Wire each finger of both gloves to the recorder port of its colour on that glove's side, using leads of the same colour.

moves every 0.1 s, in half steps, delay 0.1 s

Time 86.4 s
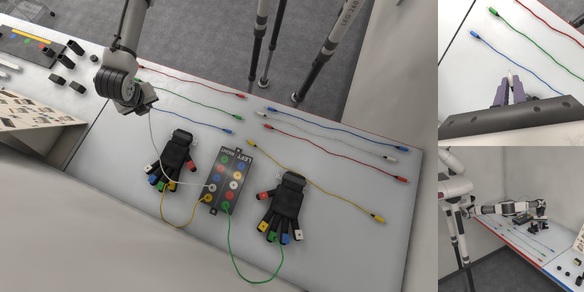C573 R427646325489597524591500542011e465574394

R495468387465510486500e503520452
R495470387465510488500e503520448
R495472389463510488500e505520452
R496472396463508488500
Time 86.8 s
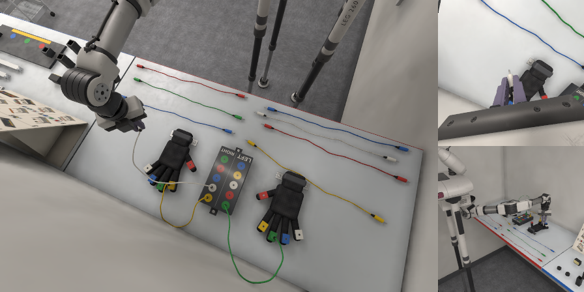C573 R427639303500600500593500536011e465578384

R496474404463508490500
R497482418463508490500
R496490432463508490500
R497500456463508490500
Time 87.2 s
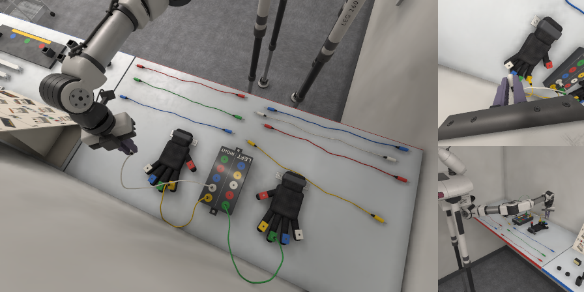C573 R426634284508596474595500530011e466583377

R497508476461506490500
R500520496461506490500e482546569
R502534504463504490500
R504556506465504490500
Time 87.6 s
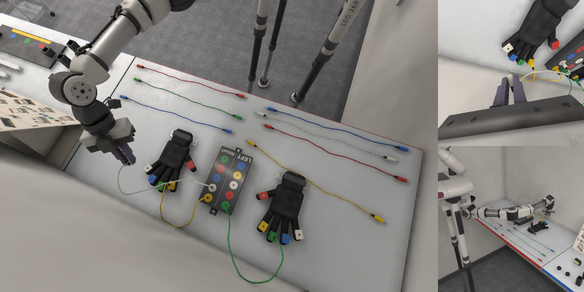C573 R425635277513585449597500525011e464591384

R506572502466504492500
R506570500478504495500
R504552500
R502530500498500500500
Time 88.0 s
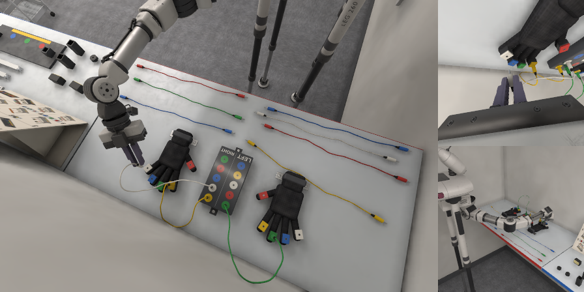C573 R426647278515571432598500522011e463607396

R500516500e500502498
hold
hold
hold
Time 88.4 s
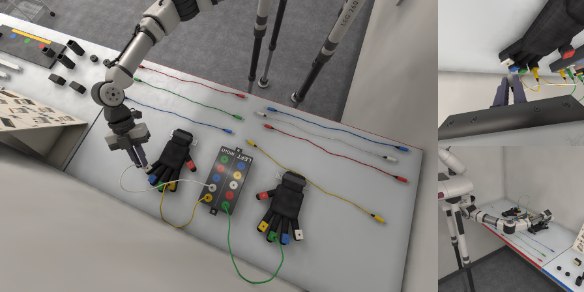C573 R426651278515571431598500522011e463609396

hold
R500500500
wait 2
R500508504
R498514506498500500500
R498516504
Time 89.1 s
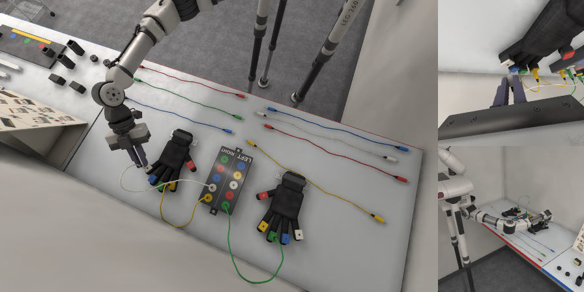C573 R426652279515571431598500522011e463609396

R498512502
R500514500
R500518500
R500524500
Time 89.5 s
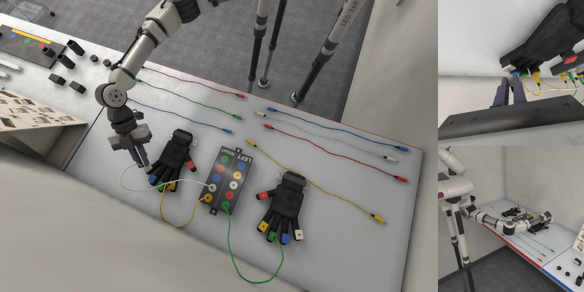C573 R426655279515570430598500522011e463612397

R500530500
R502534500
R502538500
R502532500
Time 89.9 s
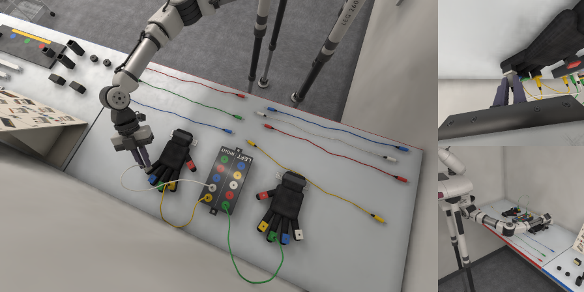C573 R425658279515569429598501521011e464615397

R502530500
R502516500
R502504500e496484496
R502502500
